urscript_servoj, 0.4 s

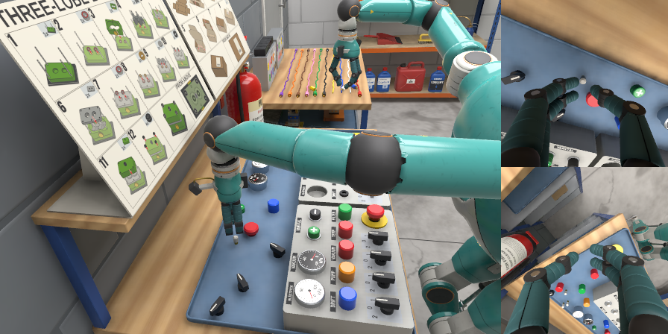R joints 114 113 -74 110 -71 97 56, 408 -440 990, 1 0 -100, -86 50 -1, 16, tips 0 -17 146, 12 16 147, -12 16 147. L joints 123 48 -97 56 -70 83 -40, 662 194 884, 1 1 -100, 32 -95 0, 16, tips 0 17 145, 12 -16 146, -12 -16 146. Torso joints 380. Base. Camera 460 786 1435, 20 -82 -54, -98 -19 -8
servoj([1.9974, 1.9637, -1.2885, 1.9199, -1.2339, 1.6985, 0.9739]) # right
rq_move(223) # right
set_thumb([0.000, -0.017, 0.146]) # right
set_index([0.012, 0.016, 0.147]) # right
set_middle([-0.012, 0.016, 0.147]) # right
servoj([2.1486, 0.8447, -1.6894, 0.9759, -1.2289, 1.4454, -0.7019]) # left
rq_move(223) # left
set_thumb([0.000, 0.017, 0.145]) # left
set_index([0.012, -0.016, 0.146]) # left
set_middle([-0.012, -0.016, 0.146]) # left
set_torso([0.380])
set_base([0.000, 0.000, 0.0000])

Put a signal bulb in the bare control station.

rq_move(222) # right
servoj([2.1392, 0.8421, -1.6910, 0.9773, -1.2316, 1.4343, -0.6837]) # left
rq_move(222) # left
set_index([0.012, -0.017, 0.146]) # left
